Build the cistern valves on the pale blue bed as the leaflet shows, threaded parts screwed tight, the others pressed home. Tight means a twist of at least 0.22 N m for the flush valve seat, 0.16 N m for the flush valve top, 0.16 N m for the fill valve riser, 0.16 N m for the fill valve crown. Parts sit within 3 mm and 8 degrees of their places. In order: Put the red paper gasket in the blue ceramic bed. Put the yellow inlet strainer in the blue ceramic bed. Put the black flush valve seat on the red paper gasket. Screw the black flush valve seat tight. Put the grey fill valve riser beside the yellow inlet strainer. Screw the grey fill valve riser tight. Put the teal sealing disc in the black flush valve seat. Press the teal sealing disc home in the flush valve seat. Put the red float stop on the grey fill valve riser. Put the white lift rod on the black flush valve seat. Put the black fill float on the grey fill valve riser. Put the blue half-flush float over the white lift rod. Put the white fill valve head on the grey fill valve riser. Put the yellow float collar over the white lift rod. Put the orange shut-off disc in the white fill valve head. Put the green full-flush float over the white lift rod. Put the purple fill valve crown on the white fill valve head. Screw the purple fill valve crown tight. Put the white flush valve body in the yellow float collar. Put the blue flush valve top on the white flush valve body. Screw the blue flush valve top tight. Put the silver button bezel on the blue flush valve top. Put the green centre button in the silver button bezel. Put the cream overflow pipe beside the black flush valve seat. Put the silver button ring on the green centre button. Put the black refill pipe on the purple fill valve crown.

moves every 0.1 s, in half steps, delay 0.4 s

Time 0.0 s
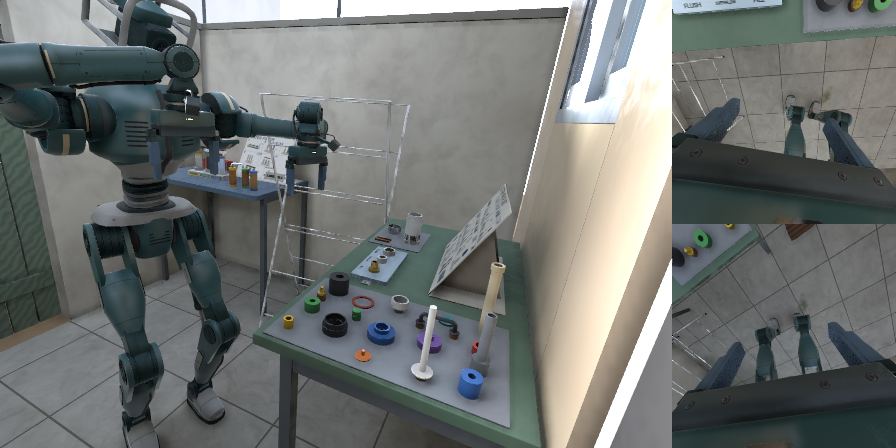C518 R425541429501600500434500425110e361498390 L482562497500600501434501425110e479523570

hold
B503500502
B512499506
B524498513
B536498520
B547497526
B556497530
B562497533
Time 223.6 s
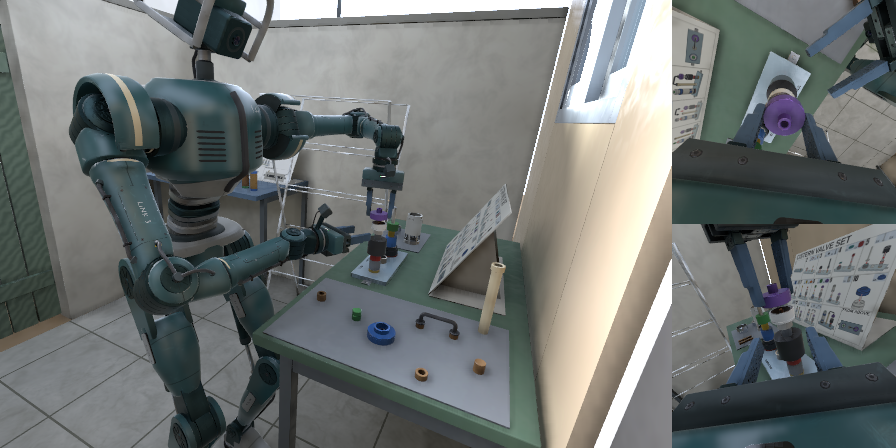C518 R523581475579503562562500421056e435578381 L535573486500600500402500519049e516513558

hold
hold
L498500500
hold
hold
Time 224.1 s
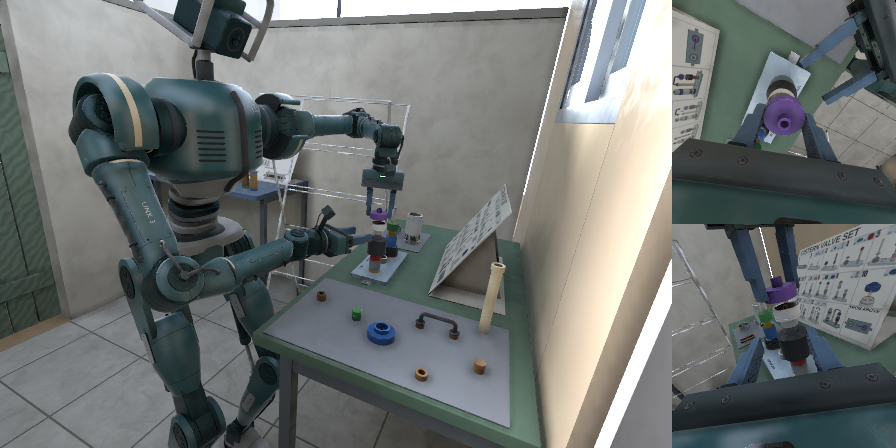C518 R524583477578503563563500422056e436579382 L535573486500600500402500519049e516513558

hold
R514500503 L504506499
R527500508 L507510495
R539500516 L507512497
R546502524 L502512498
R545500530 L500512500
R539500529 L500512500
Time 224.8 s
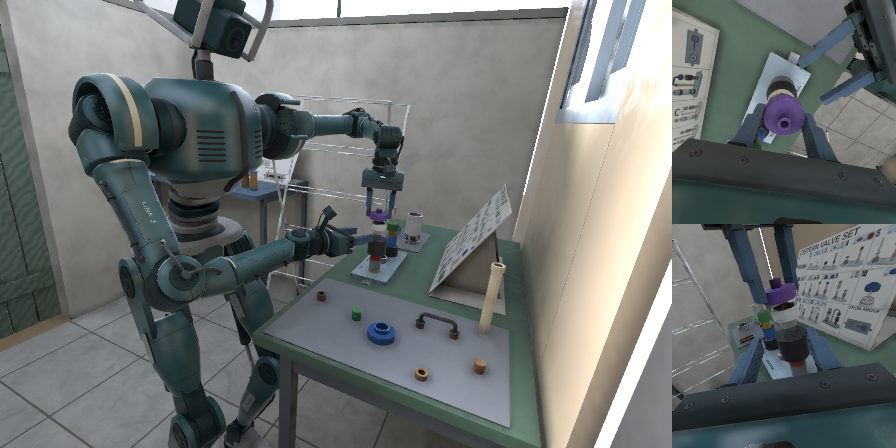C518 R526583477578503563563500422056e436579383 L535574486500600500402500519049e516513558

R528502522 L500510500
R519502516498500500460 L500510500
R510500510500500500460
R507500506500500500460
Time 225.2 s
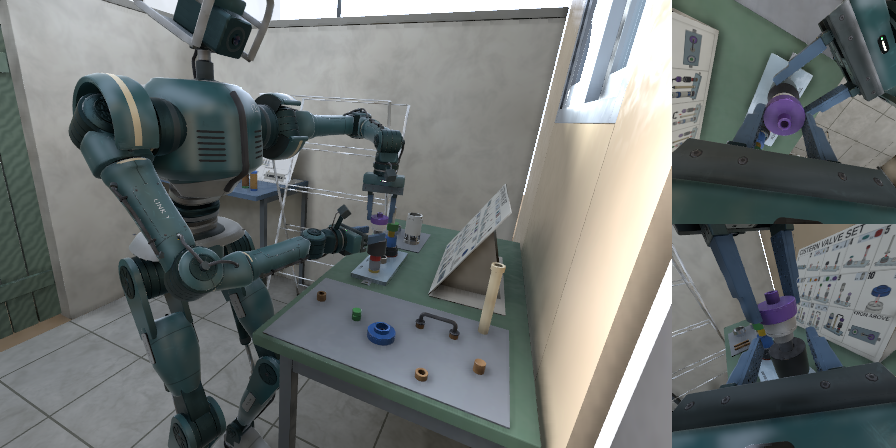C518 R535583482578503563563500422056e442578390 L536576485500600500402500519049e517513557

R504502501500500500460
R504502499500500500490
R502498498500500500474
hold
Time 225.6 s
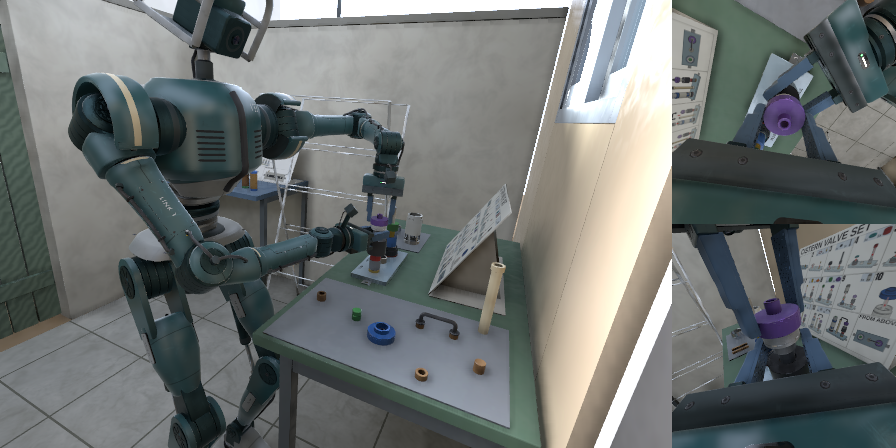C518 R538583486578503563563500422041e445577396 L536577485500600500402500519049e517513557

hold
hold
hold
L502508500500540498500
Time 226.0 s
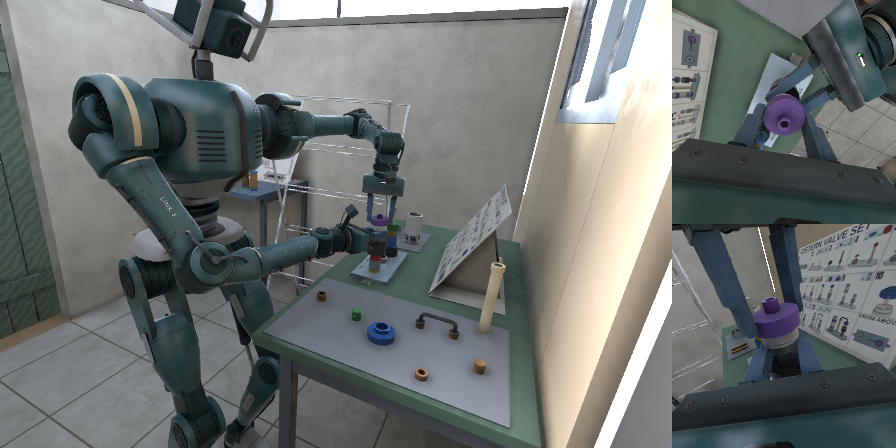C518 R538583486577504563563500422026e445577396 L536577485500600500402500519049e517513557

L502508500500580498500
L502508500500600498500
L502508498498602498500
L502508498498602498500
L500508498498602498500
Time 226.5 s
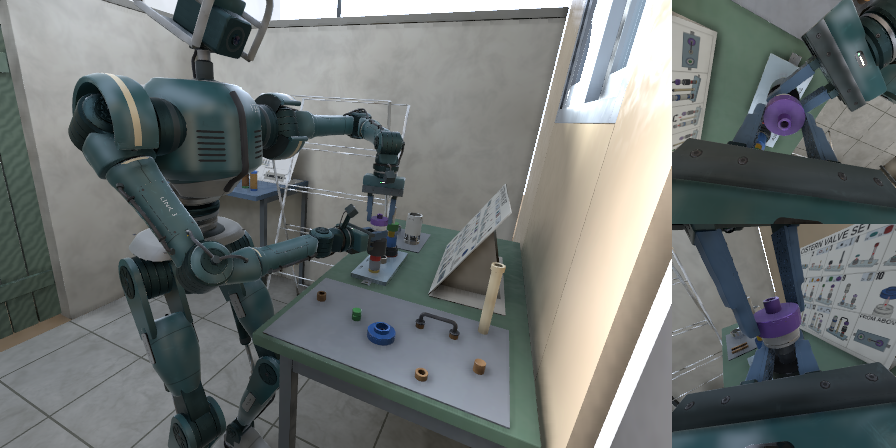C518 R538583486578504563563500422025e445577396 L536577485500600500404500528049e517513557

L500508498498602498500
L500508498498602498500e498496498
L501506496498602500500
L499506496498602500500
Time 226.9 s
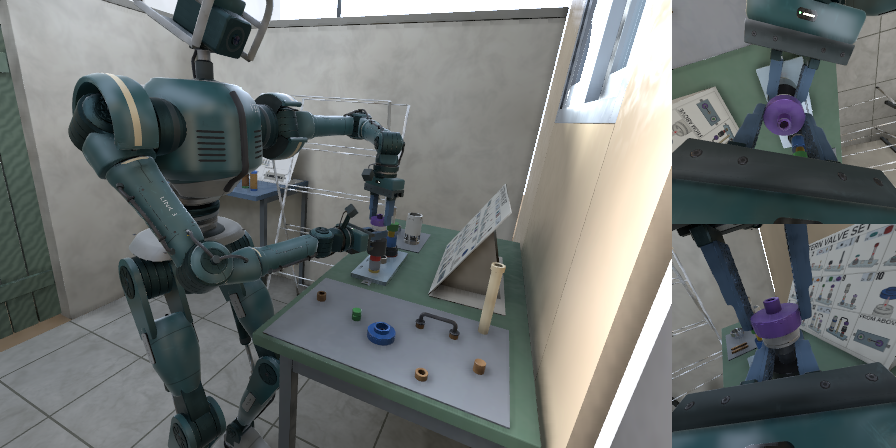C518 R538583486578504563563500422025e445577396 L536577485500600500446500584049e517514557

L499506496498602500500
L498504498498602500500
L498504498498602500500
L496502497498594500500
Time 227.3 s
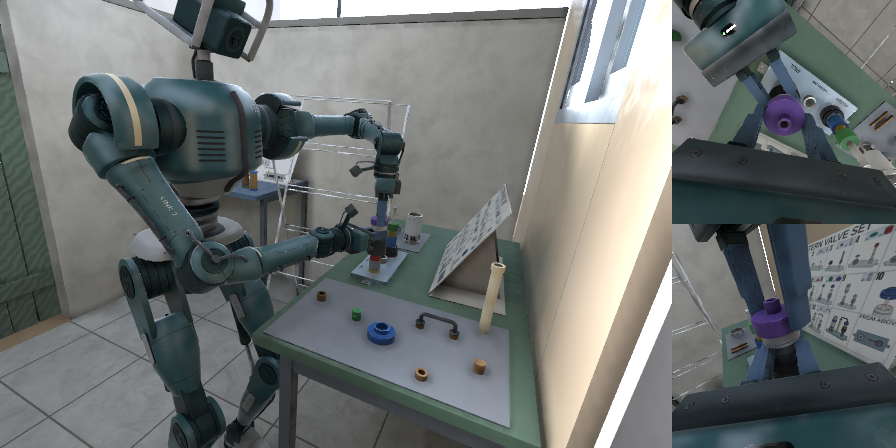C518 R538583486578504563563499422025e445577396 L536577485500600501516499599049e518513557

L496502497498562500500
hold
L498502498
hold
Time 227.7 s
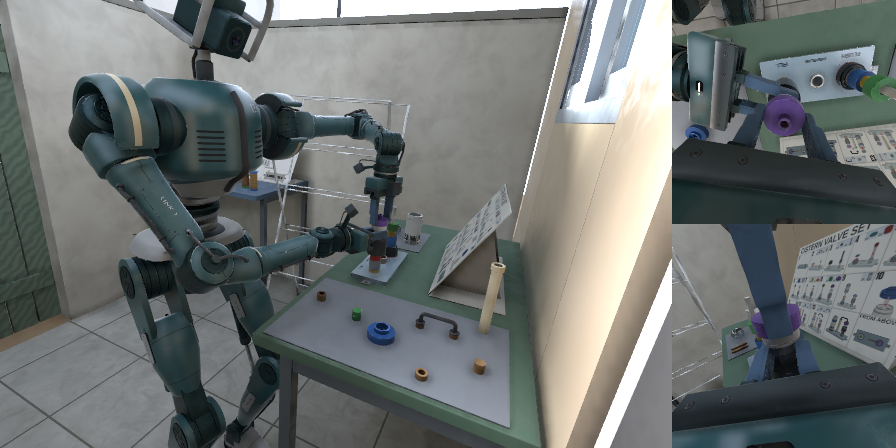C518 R538583486578504563563500422025e445577396 L536577485500600501577499564049e518514556

L498502498500502502510
hold
hold
R502500498 L500500500498500500500
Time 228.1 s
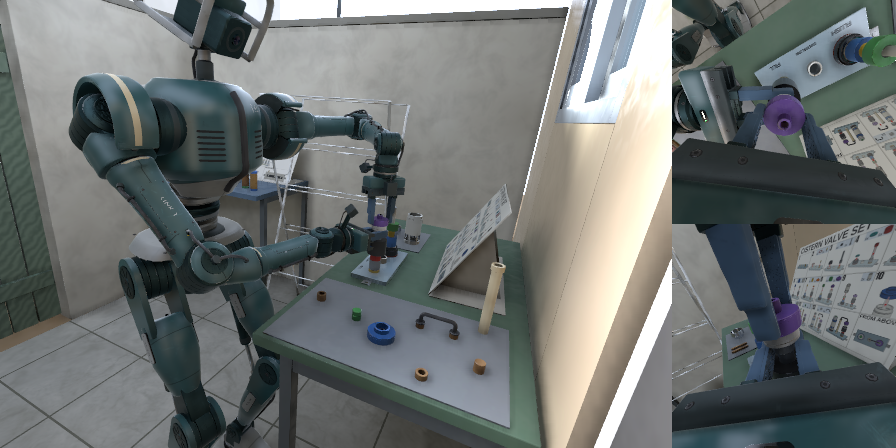C518 R538583486578504563563500422025e445577396 L536577485501600501591499541048e518514557

L500500500498492500500
L500498500500454500500e498494502
L500498500500412502500
L500498500500390502500
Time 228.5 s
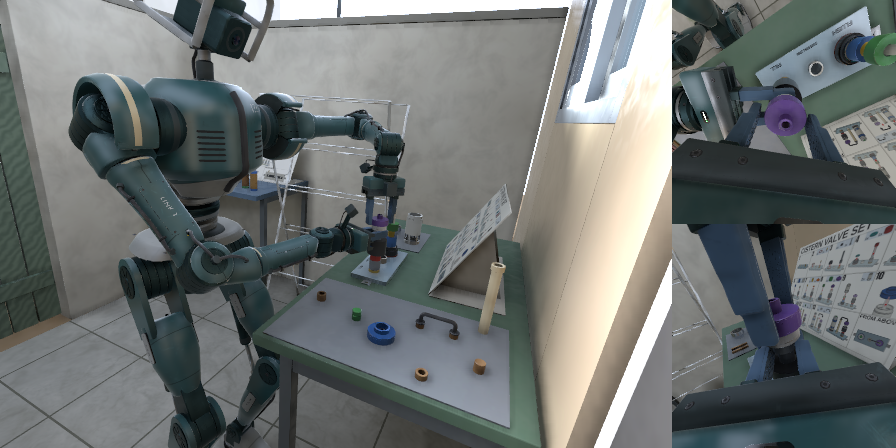C518 R538583486578504563563500422025e445577396 L536578484500600501592500540058e518514556

L500500502500386502500
L502502502502386500500
L502500502502386500500
L500500502502386502500e498494502
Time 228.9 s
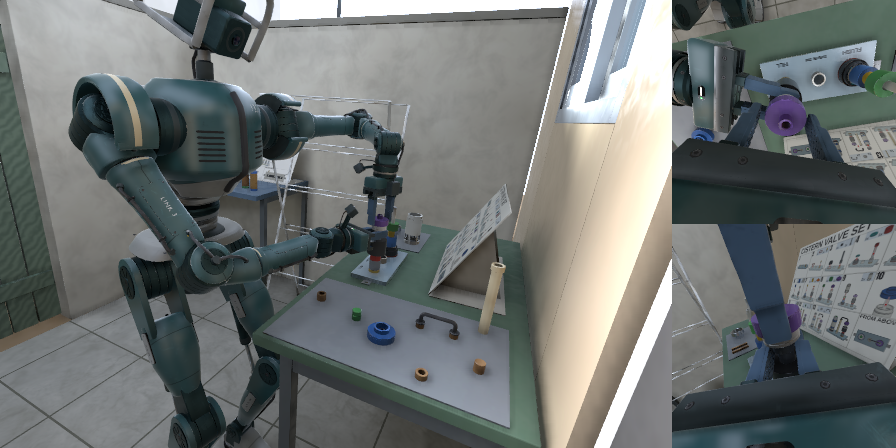C518 R538583486578503563563500422025e445577396 L536577484500600500567500574058e518513557

L500500502500386502500
L500500500500386500500
L500502500500386502500
L500500500500386502500
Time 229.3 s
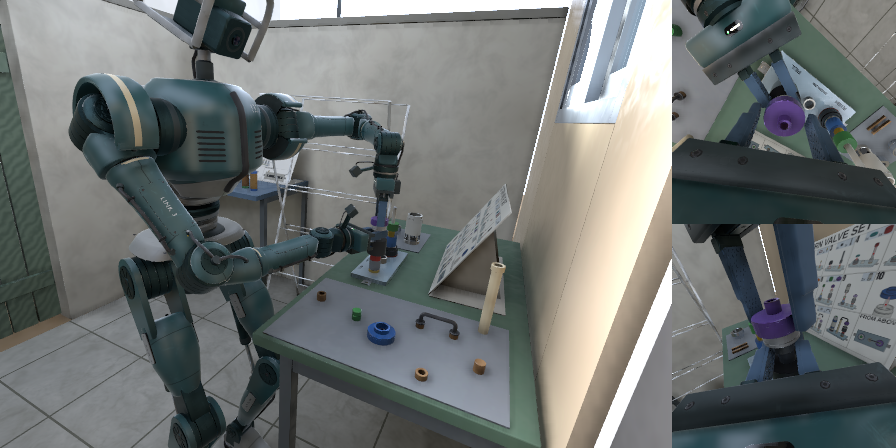C518 R538583486577503563563500422025e445577396 L536577485500600500492500600058e517514557

L500500500502386502500
L500500498502386502500e503496496
L502500498500386500500
L502500500500386500500
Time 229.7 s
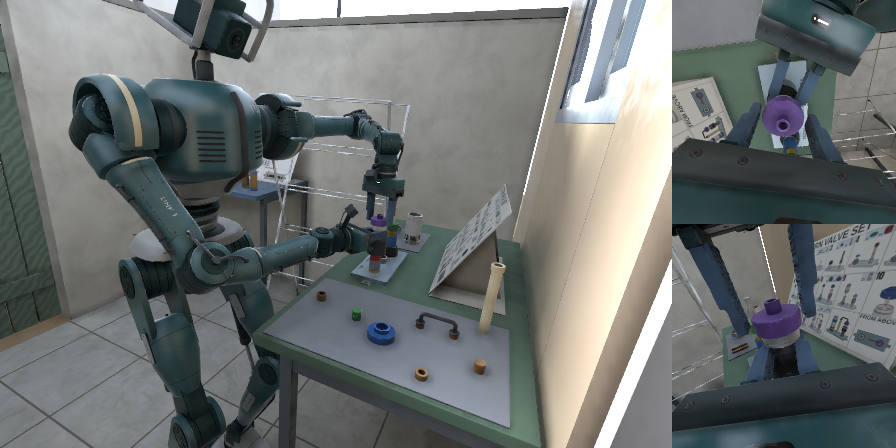C518 R538583486577503563563500422025e445577396 L536577485500600500421500562058e517514557

L500502500500386502500
L500502500500386502500
L500500500500386502500e498496500
L500498500500386502500
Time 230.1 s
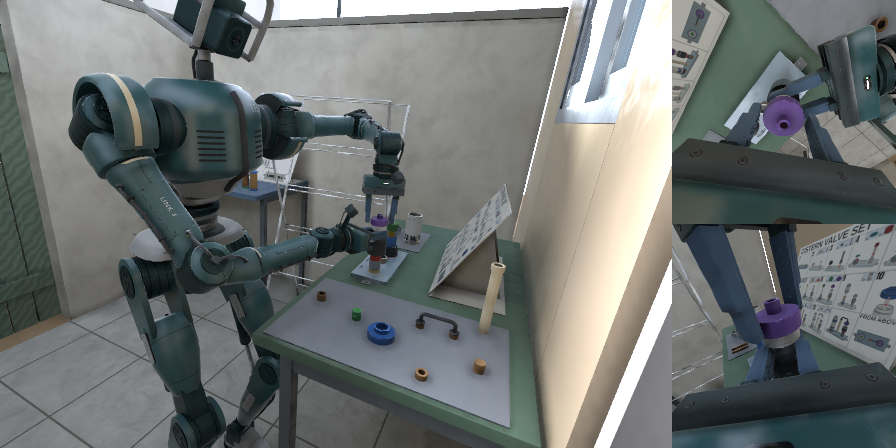C518 R538583486577503563563500422025e445577396 L536577485501600500401501485058e517514557

L500500500500386502500
L500502500502386502500
L500500500502384502500
L500500500500386500500
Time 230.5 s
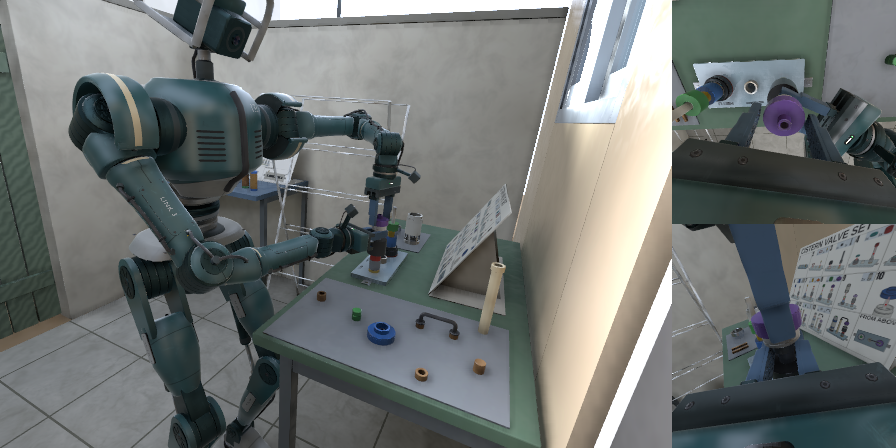C518 R538583486577503563563500422025e445577396 L536577485500600500444500417058e517514557

L500500500500386500500e498498502
L500500500500386502500
L500500498500386502500
L500502500500386502500
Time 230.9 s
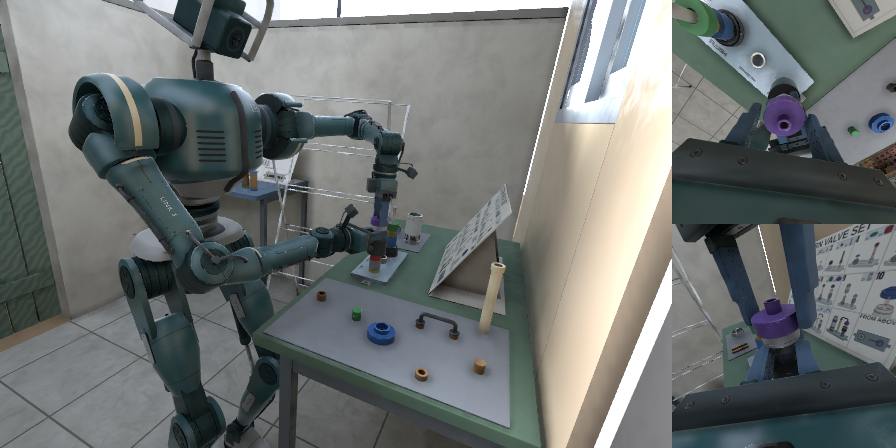C518 R538583486577503563563500422025e445577396 L536577485500600500523500403058e517514557

L500500500500392500500e498496500
L500500500500430500500
hold
hold
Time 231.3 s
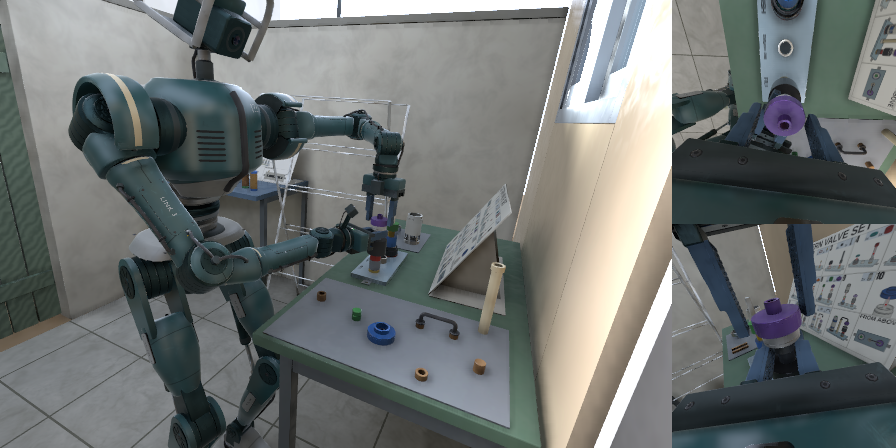C518 R538583486577503563563500422025e445577396 L536577485500600500587500450058e517514557

L502500500500500500460
L502500500500500500460
L500500500500500500460
L498500500500500500490
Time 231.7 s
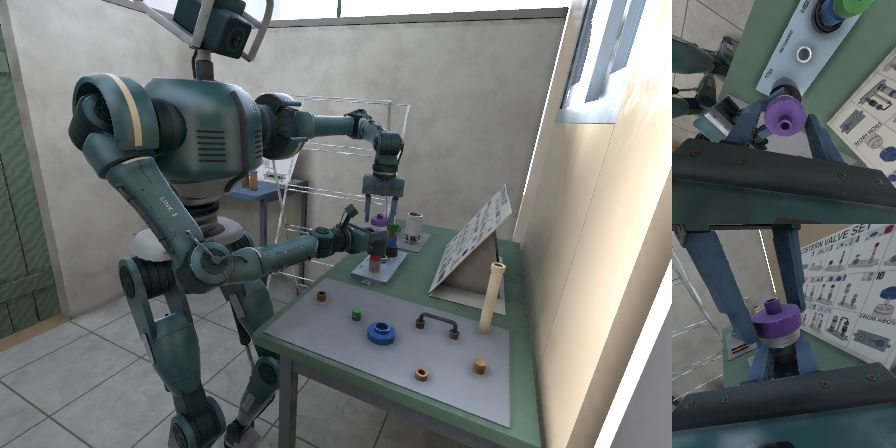C518 R538583486577503563563500422025e445577396 L536577485500600500599500489058e517514557

L498500500500508500490
L500500500500546500490
L500500500500588500500
L500500500500610500500
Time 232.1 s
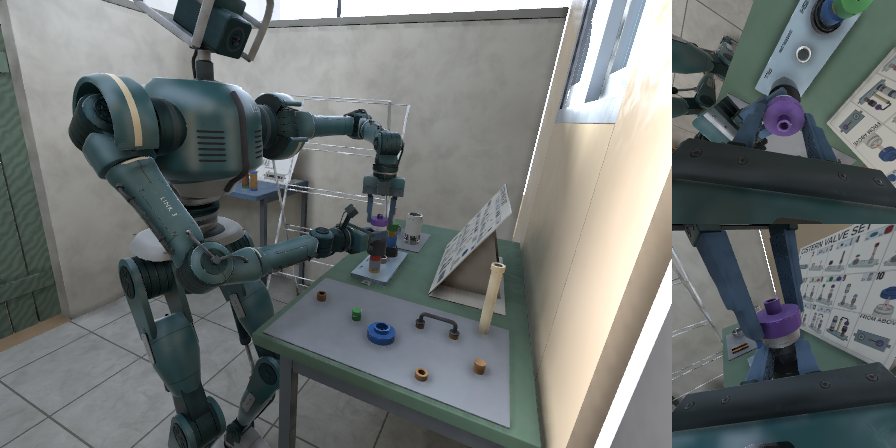C518 R538583486577503563563500422025e445577396 L536577485500600500599500490048e517514557

L498500500500614498500
L498500500500616498500
L500500500500616500500e498492500
L500500500500614500500
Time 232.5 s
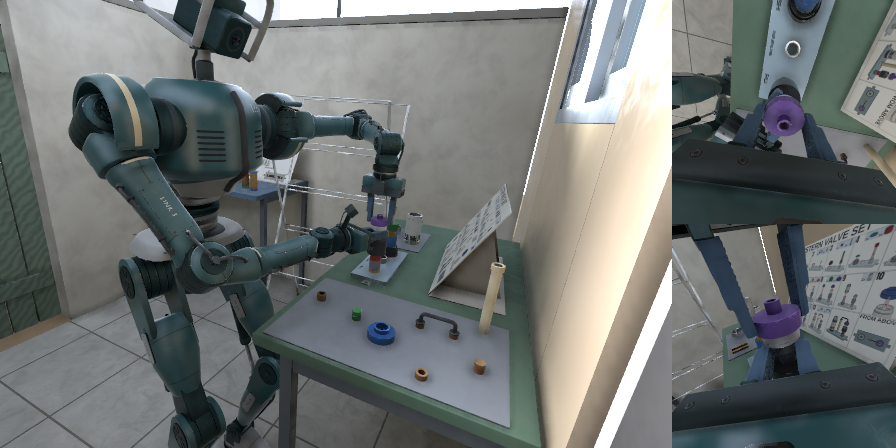C518 R538583486577503563563500422025e445577396 L536577485500600500587500450048e517514557

L500500500500614498500
L498500500498616498500
L498500500498616500500
L500500500500614500500
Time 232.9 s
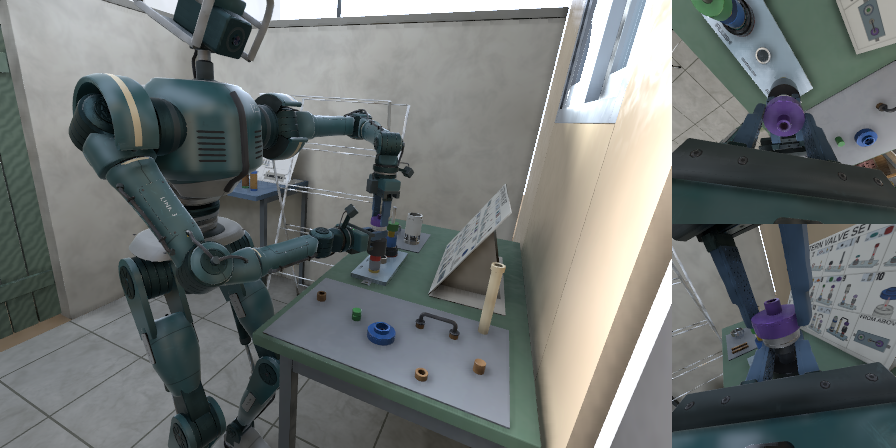C518 R538583486577503563563500422025e445577396 L536577485500600500522500402048e517514557

L498500500500614500500
L498500500500614500500
L498500500498616500500e498496502
L498500500498616500500
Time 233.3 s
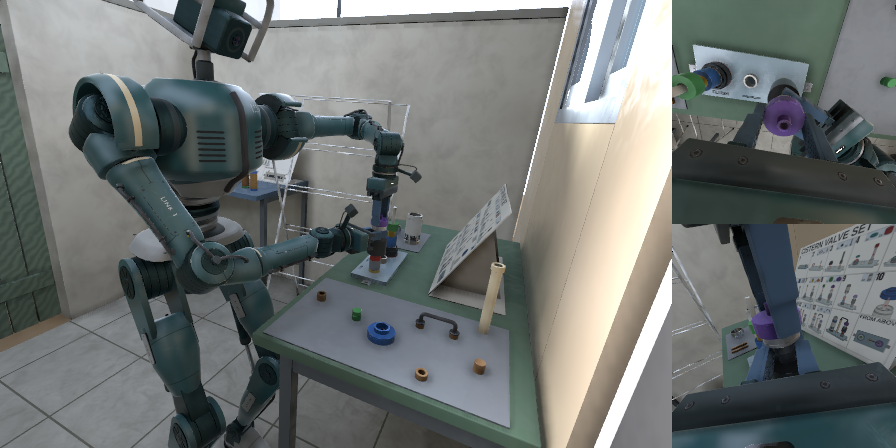C518 R538583486578504563563499422025e445577396 L536577485500600500443500418048e517514557

L498500500500614500500
L498500500500614500500
L498500500500616500500
L498500500500616500500
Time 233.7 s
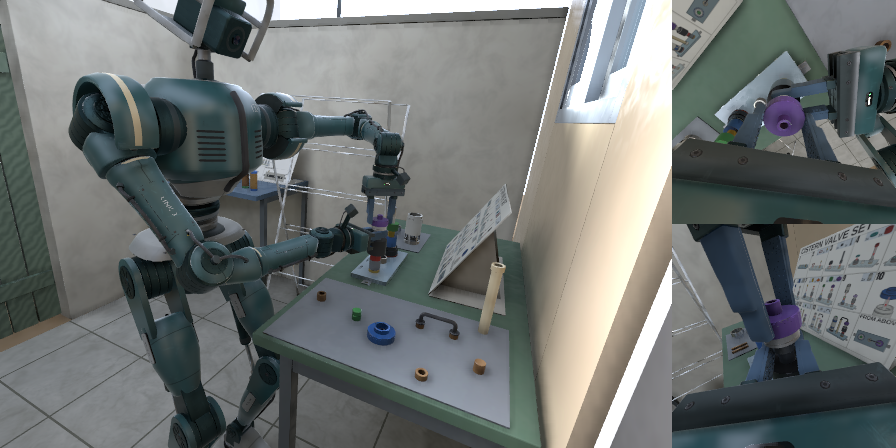C518 R538583486577504563563500422025e445577396 L536578485500600500401501486048e517514557

L498500500500614500500e498496498
L500500500500614500500
L498500500500614500500
L498500500500616500500
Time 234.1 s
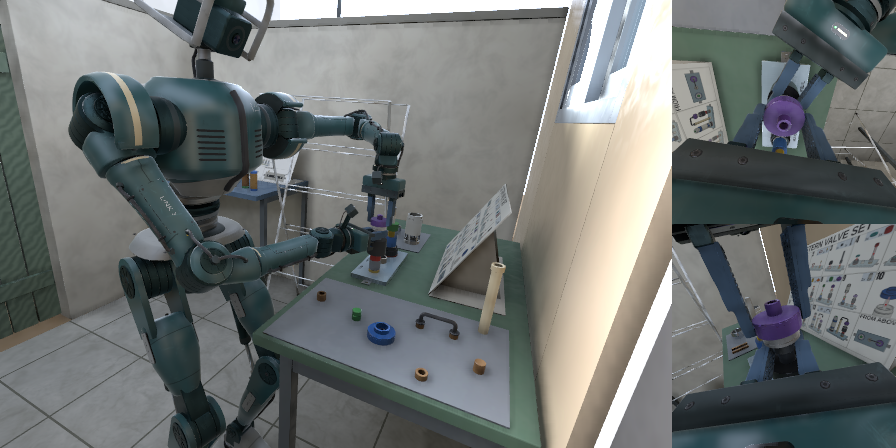C518 R538583486577503563563500422025e444577396 L536578485500600500423500563048e517514557

L498500500500616500500
L498500500500614500500e498494502
L500500500498614500500
L500500500500616500500
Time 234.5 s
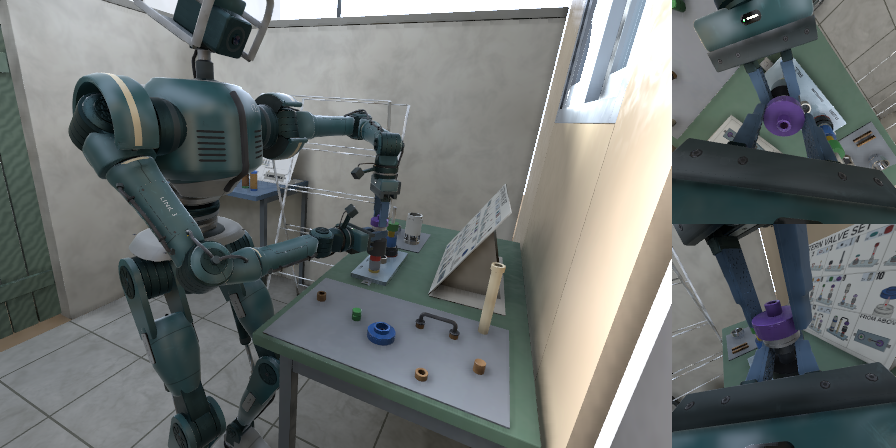C518 R538583486578503563563500422025e445577396 L536578485500600500493500600048e517514557

L498500500500608500500
L498500500500568500500
L498500500500528500500
hold
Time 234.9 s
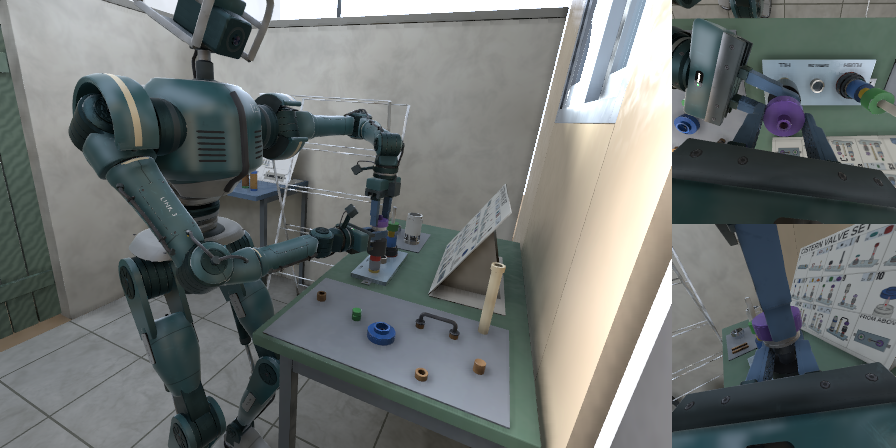C518 R538583486578503563563500422025e445577396 L536578485500600500569500572048e517513557

hold
L500500500500498500511
hold
hold
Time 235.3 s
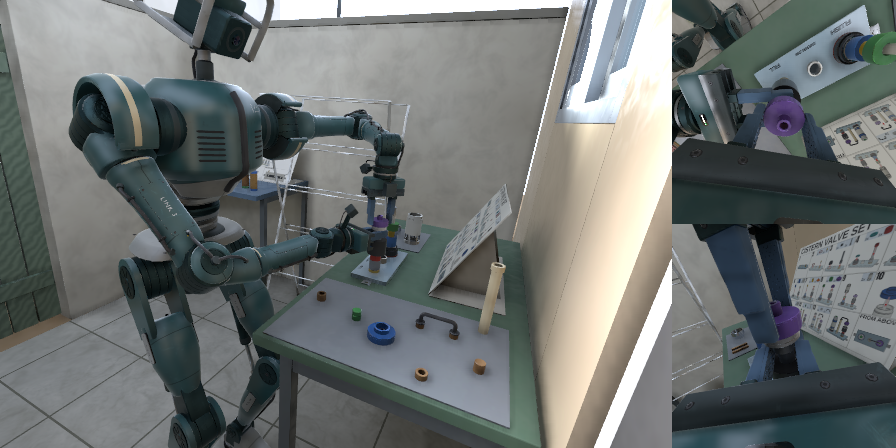C518 R538583486578503563563500422025e445577396 L536578485500600501592500538048e518514557

L500500500
L500500500500492500500
L500500500500454500500
L500500500500412502500
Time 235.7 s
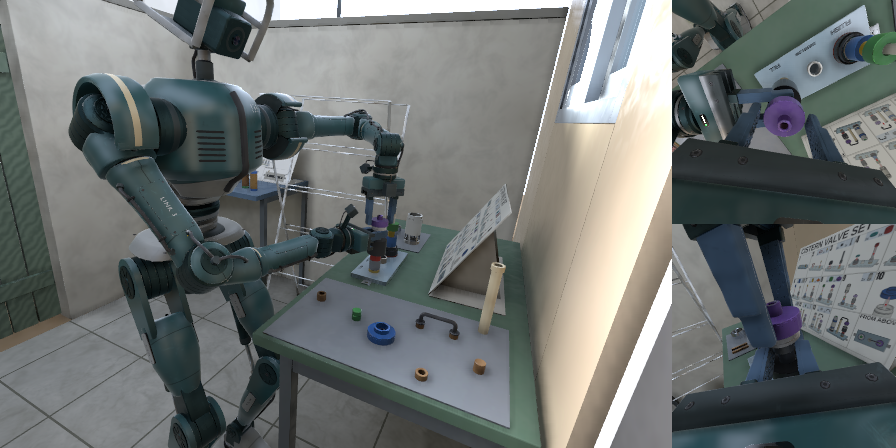C518 R538583486577503563563500422025e445577396 L536578485500600501592500538059e518514557

L500500500500390502500e498494500
L502502500500386502500
L502500498500386500500
L500500500500386500500
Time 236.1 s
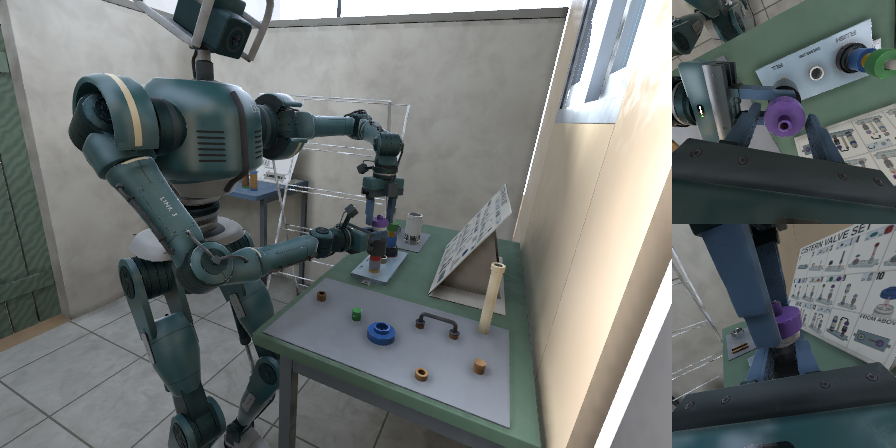C518 R538583486577503563563500422025e445577396 L536578485500600500582499557059e517514557

L500500500500386502500
L500500500500386502500
L500500500502386502500
L500500500502386502500e501494496
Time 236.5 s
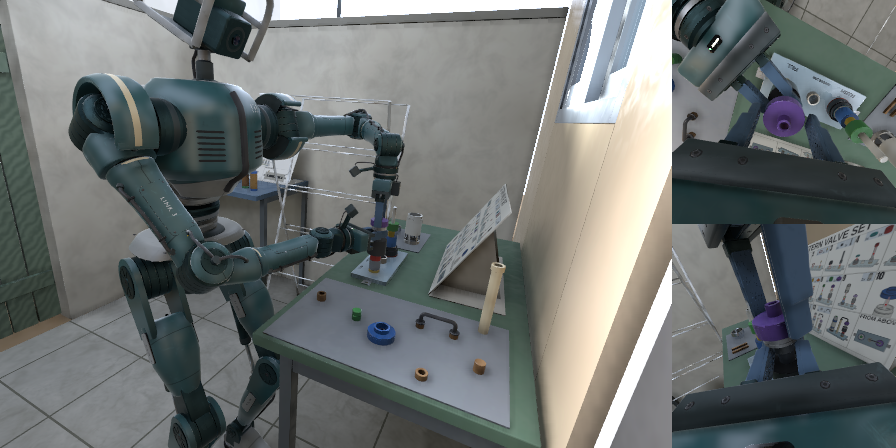C518 R538583486577503563563500422025e445577396 L536578485500600500514500599059e517513557

L500502500500386502500
L502500498500386500500
L500500500502386502500
L500500500502386502500
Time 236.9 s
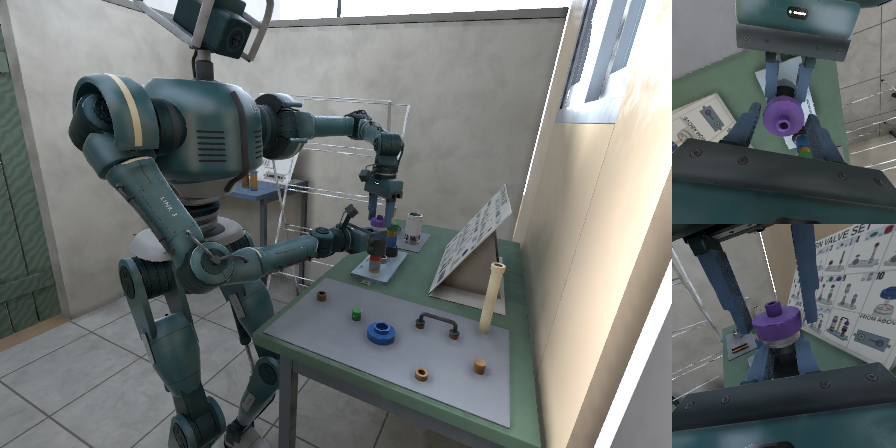C518 R538583486577503563563500422025e445577396 L536578485500600500437500578059e517514557

L500500500500386502500
L500500500500386500500
L500500500500386500500e498494500
L500500500500386502500
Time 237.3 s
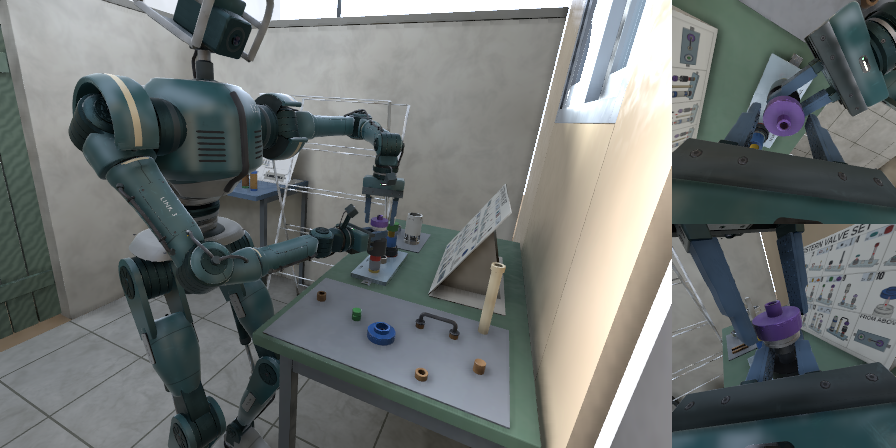C518 R538583486577503563563500422025e445577396 L536578485500600500400500507059e517514557

L500500500500386502500
L500502500500386502500
L500500500500386502500
L500500500500386502500
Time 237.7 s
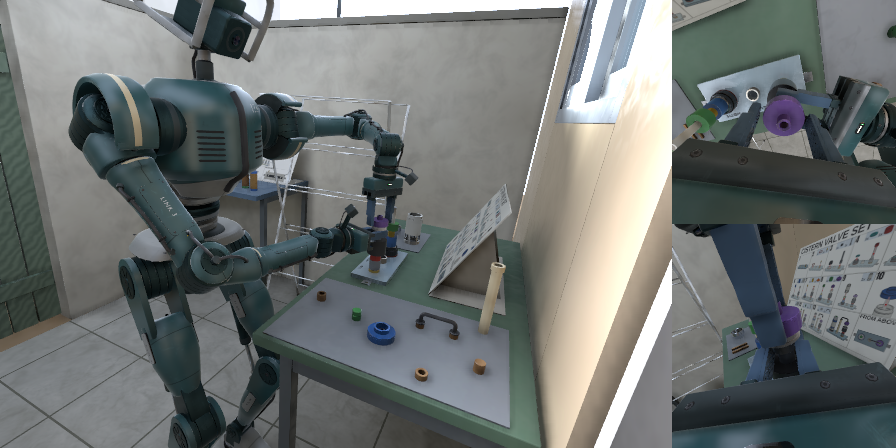C518 R538583486577503563563500422025e445577396 L536578485501600500427500432059e517514557

L500500500502386502500
L502500500502386502500e500496498
L500500498500386500500
L500500498500386500500
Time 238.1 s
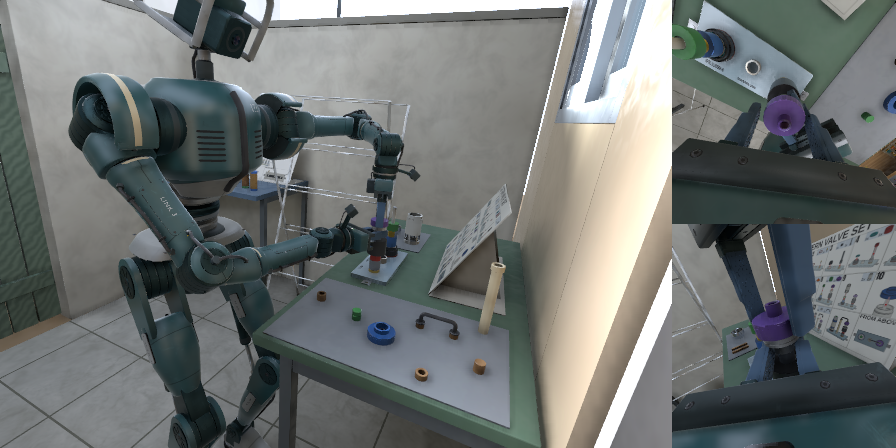C518 R538583486577503563563500422025e445577396 L536578485500600500500500400059e517514557

L500500500500386502500
L500500500500394502500
L500500500500432500500
L500500500500472500500
